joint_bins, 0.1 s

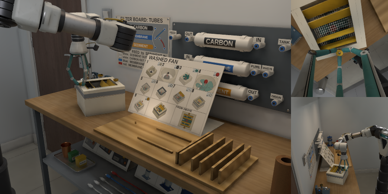R joints 67 42 -70 103 -106 97 57, 474 -122 140, 0 0 -100, -100 -1 0, 20, tips 0 -16 199, 14 8 200, -14 9 199. Torso joints 478. Base. Camera -600 -951 513, 86 39 -32, 41 -91 -1

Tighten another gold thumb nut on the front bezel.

126 127 131 128 126 130 170 7 128 128 128 128 128 128 128 128 128 128 128 128 128
